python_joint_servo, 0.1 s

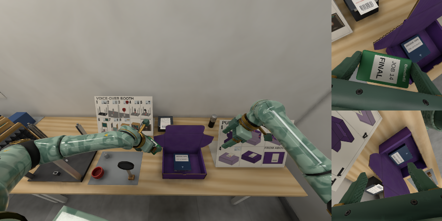R joints 46 33 -37 93 105 -118 -2, 490 -189 272, 6 33 -94, -98 18 1, 81. L joints 43 51 -71 119 51 -69 59, 433 161 201, 49 -28 -82, -51 -86 -1, 97. Torso joints 485. Base. Camera 109 18 731, 74 16 -66, 22 -98 0
right.servo_j([0.800, 0.578, -0.652, 1.619, 1.831, -2.052, -0.035])
right.gripper.move(0.081)
left.servo_j([0.755, 0.887, -1.242, 2.073, 0.896, -1.202, 1.035])
left.gripper.move(0.097)
torso.move(0.485)
base.move(0.000, 0.000, 0.000)

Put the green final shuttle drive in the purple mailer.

right.servo_j([0.799, 0.578, -0.651, 1.619, 1.831, -2.051, -0.037])
left.servo_j([0.700, 0.747, -1.225, 2.093, 0.792, -1.437, 1.343])
left.gripper.move(0.087)
